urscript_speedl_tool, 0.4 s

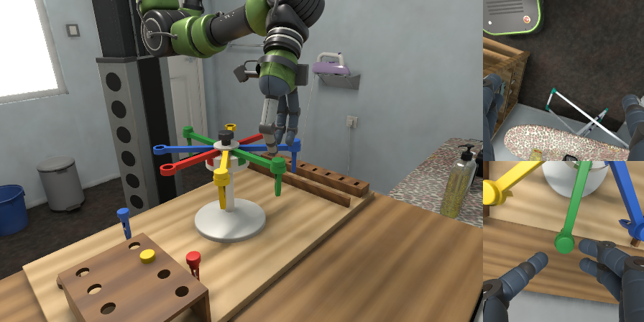R 60 192 514, 1 100 3, 46 -3 89, 33, tips 0 -26 145, 12 25 147, -12 25 147. L 169 189 1354, 0 100 0, 51 0 86, 126, tips 0 75 145, 12 -74 147, -12 -74 147. Base. Camera 449, -1 41 91, 100 3 0

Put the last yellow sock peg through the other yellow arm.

speedl(in_tool([0.000, 0.000, -0.032, 0.00, 0.00, 0.00]), a=5) # right
rq_move(187) # right
set_thumb([0.000, 0.000, 0.000]) # right
set_index([0.000, 0.000, 0.000]) # right
set_middle([0.000, 0.000, 0.000]) # right
speedl(in_tool([0.000, 0.000, 0.000, 0.00, 0.00, 0.00]), a=5) # left
rq_move(0) # left
set_thumb([0.000, 0.000, 0.000]) # left
set_index([0.000, 0.000, 0.000]) # left
set_middle([0.000, 0.000, 0.000]) # left
set_base([0.000, 0.000, 0.000])
